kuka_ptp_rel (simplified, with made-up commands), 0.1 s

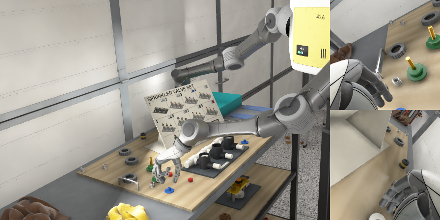R joints 0 57 13 47 95 -65 -81, 365 -770 43, 0 0 -100, 91 42 0, 46, tips 14 20 134, 26 82 135, 7 82 135, -11 44 71. L joints 49 3 -65 56 26 -44 36, 696 -118 65, 0 0 -100, -83 56 -1, 29, tips 15 -28 134, 26 -72 135, 7 -73 135, -11 -43 72. Torso joints 902. Base. Camera 1172 1059 741, -36 -88 -30, -91 40 -7

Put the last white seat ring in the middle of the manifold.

R: PTP_REL {A1 0.65, A2 -0.19, A3 -0.09, A4 -1.21, A5 -0.07, A6 -0.07, A7 -0.85}
R: GRIP(38.6)
R: SET_thumb({thumb_x -0.3, thumb_y 1.0, thumb_z 0.0})
R: SET_index({index_x 0.0, index_y -1.6, index_z 0.0})
R: SET_middle({middle_x 0.0, middle_y -1.6, middle_z 0.0})
L: PTP_REL {A1 -0.03, A2 0.04, A3 0.01, A4 0.11, A5 -0.05, A6 -0.05, A7 0.04}
L: GRIP(28.8)
